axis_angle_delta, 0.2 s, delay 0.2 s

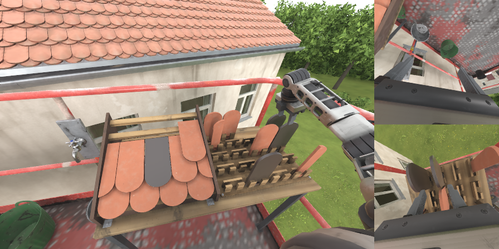R 418 -643 256, 2 -40 -92, -97 20 -11, 52. L 365 425 402, 29 25 -93, -36 92 13, 110. Base. Head -21 37. Camera 121 -30 591, 75 -28 -61, -35 -94 0

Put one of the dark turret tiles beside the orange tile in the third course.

right position: -0.9 -6.1 -0.5; rotation: 0.00 0.97 0.26 6.8
left position: 0.0 0.0 0.0
